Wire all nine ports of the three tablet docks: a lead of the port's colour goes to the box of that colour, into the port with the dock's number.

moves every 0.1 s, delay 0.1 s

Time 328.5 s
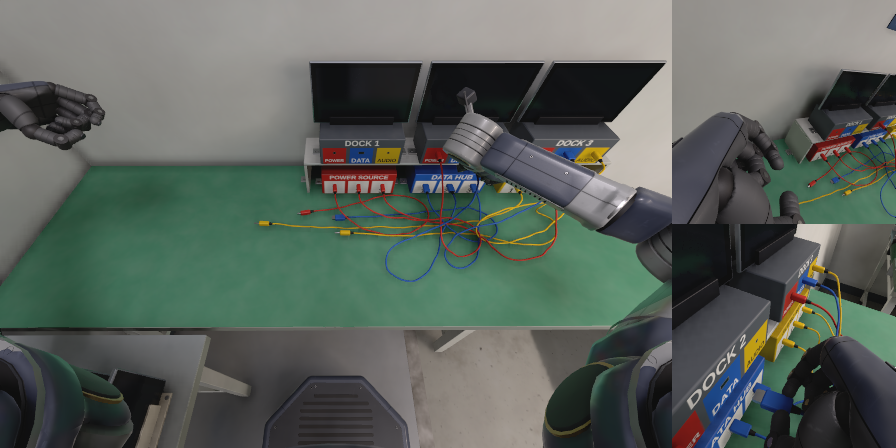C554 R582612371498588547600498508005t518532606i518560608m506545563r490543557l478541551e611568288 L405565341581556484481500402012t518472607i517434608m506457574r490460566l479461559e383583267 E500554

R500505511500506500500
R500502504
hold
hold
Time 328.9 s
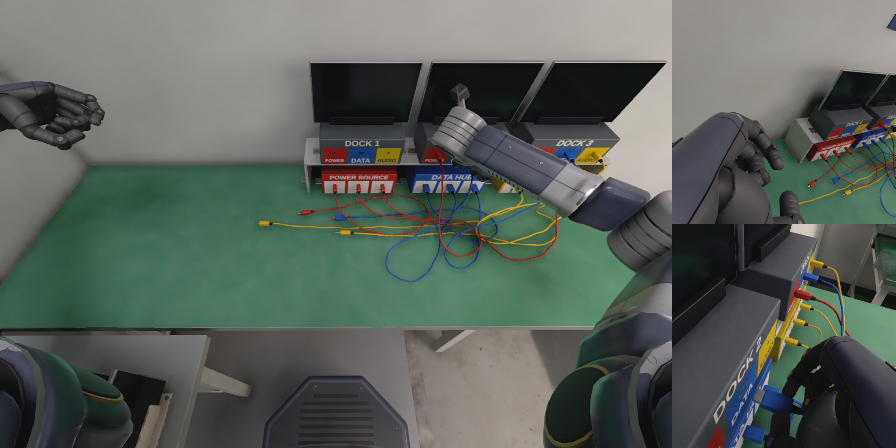C554 R582614375501588547600498501005t518532606i518560608m506545563r490543557l478541551e606570293 L405565341581556484481500402012t518472607i517434608m506457574r490460566l479461559e383583267 E500554

hold
R500499503
R500499507499500500500e494495507
R500499507
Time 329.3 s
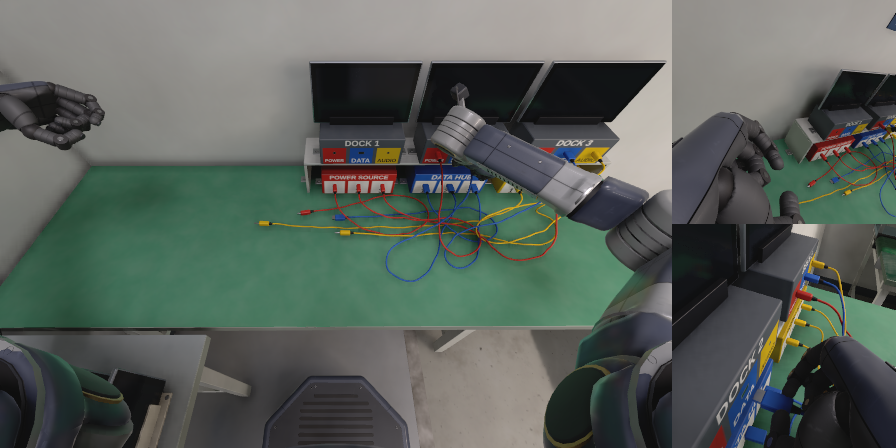C554 R582614376501588547600498501005t518532606i518560608m506545563r490543557l478541551e605570294 L405565341581556484481500402012t518472607i517434608m506457574r490460566l479461559e383583267 E500554

R501499505
R501500503
R501499503
R500499502
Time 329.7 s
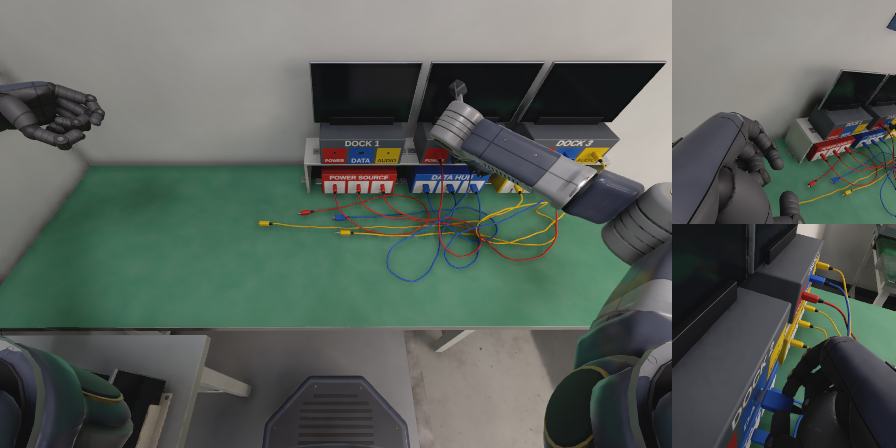C554 R582614379502589546600498501005t518533606i518560608m506545563r490543557l478541551e604569295 L405565341581556484481500402012t518472607i517434608m506457574r490460566l479461559e383583267 E500554

Rt500504498i501494497
Rt500505498i501493497
Rt500506497i501492496r500500499
Rt501509496i502489495
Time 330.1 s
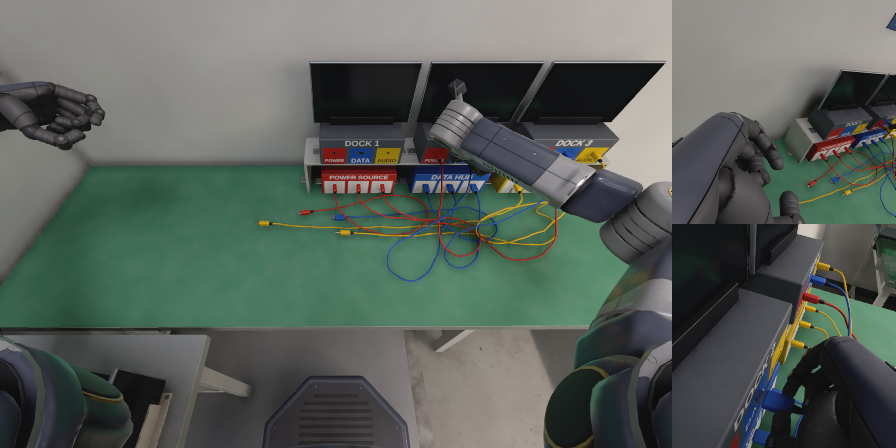C554 R582614379502589546600498501005t518533606i518561608m506545563r490543557l478541551e603568296 L405565341581556484481500402012t518472607i517434608m506457574r490460566l479461559e383583267 E500554

Rt502516492i504483490m500500501r500499500
Rt503521488i505479486
R500500502m500500499r499500500
R500500503500501501500t503522487i505478485m500500499
R499499504
